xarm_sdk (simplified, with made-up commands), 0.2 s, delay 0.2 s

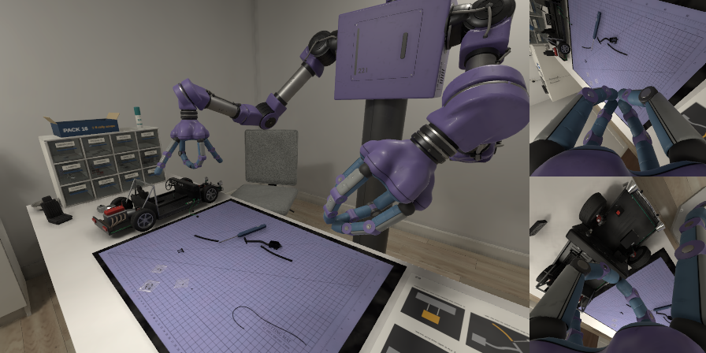R 579 -507 144, 7 0 -100, -2 100 0, 1, tips 0 -10 162, 137 0 166, -1 11 163, -137 0 165. L 680 119 171, 21 -64 -74, -83 28 -47, 8, tips 0 14 179, 13 0 179, 0 -14 178, -13 0 179. Camera 1080 288 390, -72 -62 -31, -65 76 -3
right.set_servo_cartesian([578.5, -506.7, 143.7, -179.9, 3.8, -178.6])
right.set_gripper_position(6)
right.move_thumb(0.0, -10.4, 162.5)
right.move_index(136.7, -0.1, 165.5)
right.move_middle(-0.5, 10.6, 163.2)
right.move_ring(-136.8, 0.0, 165.0)
left.set_servo_cartesian([680.2, 119.4, 171.2, -147.5, -28.2, -125.5])
left.set_gripper_position(35)
left.move_thumb(0.0, 13.9, 178.8)
left.move_index(13.4, 0.2, 178.8)
left.move_middle(0.0, -13.8, 178.5)
left.move_ring(-13.3, 0.2, 178.8)

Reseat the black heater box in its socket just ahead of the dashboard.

right.set_servo_cartesian([578.5, -506.7, 147.7, -180.0, 3.6, -178.6])
right.set_gripper_position(0)
right.move_thumb(0.0, -9.3, 161.6)
right.move_index(140.9, 0.0, 161.8)
right.move_middle(-0.4, 8.0, 161.4)
right.move_ring(-136.7, 0.0, 165.1)
left.set_servo_cartesian([680.2, 119.2, 171.2, -147.5, -28.2, -125.5])
left.move_thumb(0.0, 13.9, 179.4)
left.move_index(13.3, 0.3, 178.9)
left.move_middle(0.0, -14.0, 178.6)
left.move_ring(-13.3, 0.3, 178.9)
